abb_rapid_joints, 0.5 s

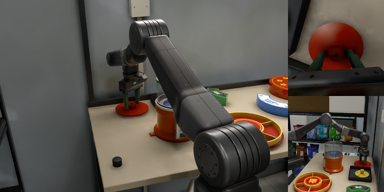R joints 44 71 34 0 75 -23, 541 -550 834, 0 0 -100, 35 94 0, 61. Torso joints 437. Camera 35 536 1364, 35 -86 -38, -93 -37 -3
MoveAbsJ [43.7,71.3,34.0,-0.1,74.5,-23.2], vmax, fine, tool0;
g_MoveTo 61.3;
Set_torso [436.7];

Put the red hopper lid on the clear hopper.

MoveAbsJ [43.7,71.8,33.8,-0.1,74.4,-23.3], vmax, fine, tool0;
g_MoveTo 21.3;
